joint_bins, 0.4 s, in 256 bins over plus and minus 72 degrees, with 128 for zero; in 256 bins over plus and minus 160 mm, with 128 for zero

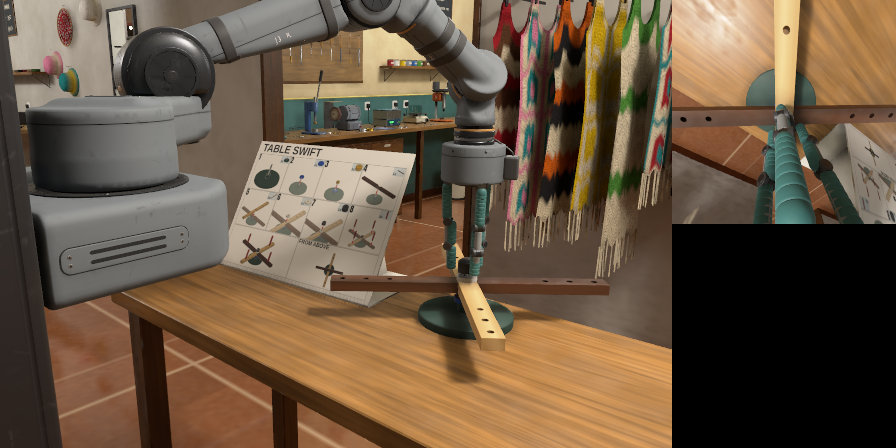R joints -38 58 62 66 -17 62 59, 630 -70 104, 0 0 -100, -99 11 0, 39. Torso joints 890. Base. Camera -197 -560 400, 70 67 -24, 69 -72 -1

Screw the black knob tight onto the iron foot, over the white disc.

134 121 125 135 129 123 48 78 128 128 128 128
